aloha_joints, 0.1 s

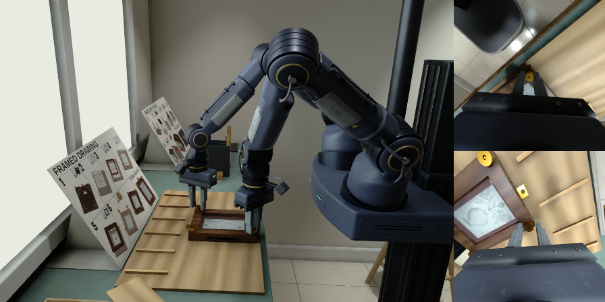R joints -33 70 -24 75 5 45 134, 538 -8 55, 0 0 -100, 91 -42 0, 27. L joints 9 50 23 121 -73 39 -149, 368 124 54, 0 0 -100, 71 71 0, 18. Torso joints 540. Base. Camera 422 1007 549, 3 -95 -30, -100 -3 2
[0.160, 0.877, 0.398, 2.114, -1.274, 0.687, -2.608, 0.16, -0.574, 1.218, -0.412, 1.310, 0.087, 0.785, 2.335, 0.25, 0.540, 0.000, 0.000, 0.000]

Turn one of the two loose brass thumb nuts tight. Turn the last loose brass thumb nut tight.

[0.161, 0.876, 0.400, 2.113, -1.272, 0.687, -2.610, 0.30, -0.574, 1.218, -0.412, 1.309, 0.087, 0.787, 2.334, 0.27, 0.540, 0.000, 0.000, -0.001]
